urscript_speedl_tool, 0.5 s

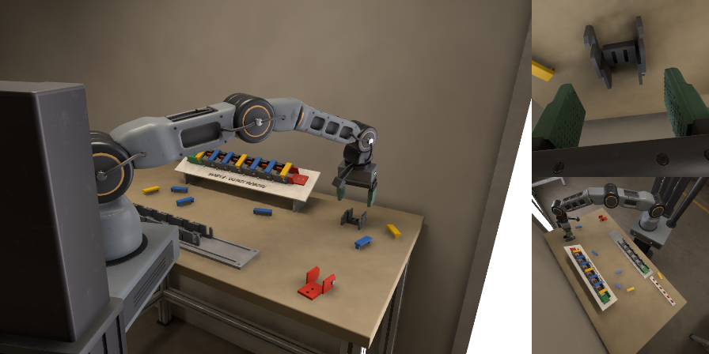R 270 402 1016, 10 98 16, -87 1 50, 75. Base. Camera 489, 1 33 95, 100 -3 0

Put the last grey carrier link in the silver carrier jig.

speedl(in_tool([0.008, 0.000, 0.047, 0.00, 0.00, 0.00]), a=5)
rq_move(52)
set_base([0.000, 0.000, 0.000])
